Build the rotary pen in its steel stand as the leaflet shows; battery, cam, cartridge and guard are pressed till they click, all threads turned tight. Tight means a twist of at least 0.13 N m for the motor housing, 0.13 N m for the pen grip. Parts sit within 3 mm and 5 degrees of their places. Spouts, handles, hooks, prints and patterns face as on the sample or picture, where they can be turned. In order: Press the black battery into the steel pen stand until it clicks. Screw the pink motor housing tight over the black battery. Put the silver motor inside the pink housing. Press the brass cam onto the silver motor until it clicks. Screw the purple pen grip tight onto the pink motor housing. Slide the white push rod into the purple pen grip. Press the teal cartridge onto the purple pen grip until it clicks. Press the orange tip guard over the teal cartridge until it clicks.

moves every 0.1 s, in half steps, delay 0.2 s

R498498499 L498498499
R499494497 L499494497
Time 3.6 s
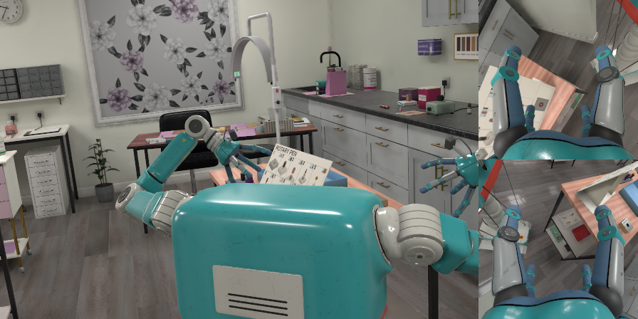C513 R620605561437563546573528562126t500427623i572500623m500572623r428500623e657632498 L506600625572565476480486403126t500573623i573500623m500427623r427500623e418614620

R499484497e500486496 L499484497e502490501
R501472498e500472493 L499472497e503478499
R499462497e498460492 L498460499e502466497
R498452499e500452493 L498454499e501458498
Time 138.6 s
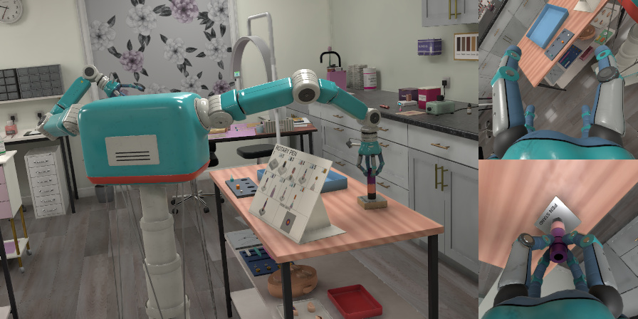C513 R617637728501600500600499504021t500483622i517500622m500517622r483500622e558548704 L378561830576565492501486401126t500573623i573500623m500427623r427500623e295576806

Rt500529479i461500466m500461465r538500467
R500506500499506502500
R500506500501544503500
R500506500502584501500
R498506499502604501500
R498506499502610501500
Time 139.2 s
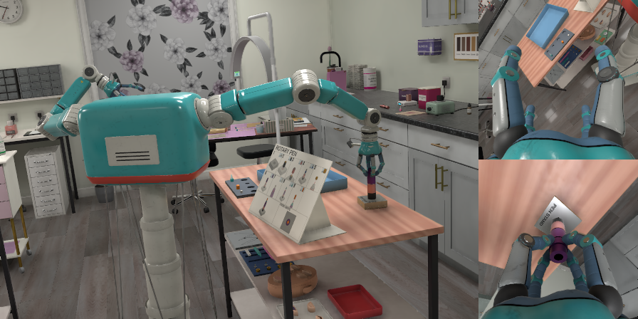C513 R617637728500600500599500483020t500483622i517500622m500517622r483500622e558548704 L378561830576565492501486401126t500573623i573500623m500427623r427500623e295576806

R500506500501610503500
R500506500501608503500
R500506500502610501500
R498506499503610499500
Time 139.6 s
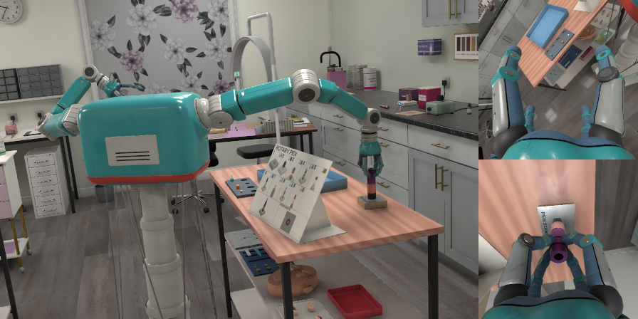C513 R617637728500600500557499418020t500483622i517500622m500517622r483500621e558548704 L378561830576565492501486401126t500573623i573500623m500427623r427500623e295576806

R498506499502608501500
R500506500502608501500
R500506500502610501500
R500506500502610501500
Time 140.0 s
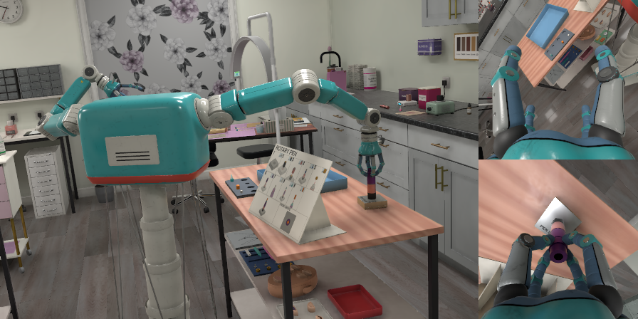C513 R617637728501600500491500400020t500483622i517500622m500517622r483500621e558548704 L378561830576565492501486401126t500573623i573500623m500427623r427500623e295576806

R500506500502610501500
R500506500503610499500
R500506500503610499500
R500506500502610501500
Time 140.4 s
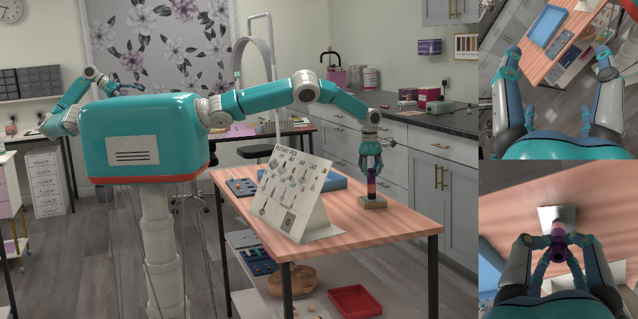C513 R617637728500600499417500445021t500483622i517500622m500517622r483500622e558548704 L378561830576565492501486401126t500573623i573500623m500427623r427500623e295576806

R500506500500610500500
R500506500500608500500
R500506500502610501500e500498509
R500506500502610501500
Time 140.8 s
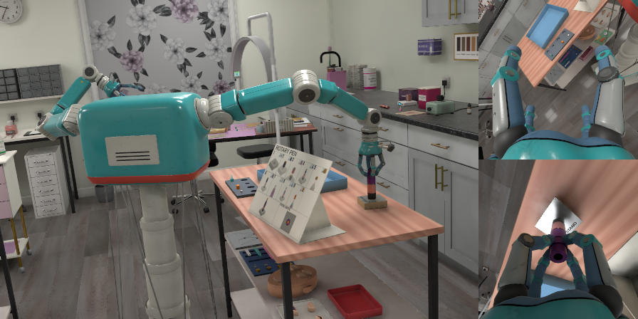C513 R617637728500600499402500522021t500483622i517500622m500517622r483500622e558548704 L378561830576565492501486401126t500573623i573500623m500427623r427500623e295576806

R500506500500610500500
R500506500500610500500
R500506500500610500500
R500506500500610500500
